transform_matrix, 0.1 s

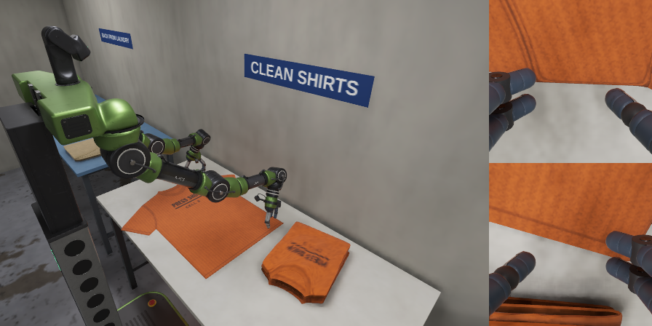R 661 -308 68, 6 3 -100, 90 43 7, 56, tips 0 -37 145, 12 36 147, -12 36 147. L 657 323 67, 6 -3 -100, -91 41 -7, 55, tips 0 37 146, 12 -35 147, -12 -35 147. Base. Camera -173 -1034 1017, 59 64 -50, 74 -68 -1
right matrix: -0.430 0.901 0.062 0.661 0.903 0.429 0.033 -0.308 0.003 0.070 -0.998 0.068; gripper: 0.056; thumb: 0.000 -0.037 0.145; index: 0.012 0.036 0.147; middle: -0.012 0.036 0.147
left matrix: -0.412 -0.909 0.064 0.657 -0.911 0.411 -0.027 0.323 -0.002 -0.069 -0.998 0.067; gripper: 0.055; thumb: 0.000 0.037 0.146; index: 0.012 -0.035 0.147; middle: -0.012 -0.035 0.147
base: 0.000 0.000 0.000

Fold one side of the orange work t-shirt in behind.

right matrix: -0.430 0.901 0.061 0.661 0.903 0.429 0.033 -0.308 0.003 0.069 -0.998 0.048
left matrix: -0.413 -0.909 0.065 0.657 -0.911 0.412 -0.027 0.323 -0.003 -0.070 -0.998 0.048; index: 0.012 -0.036 0.147; middle: -0.012 -0.036 0.147
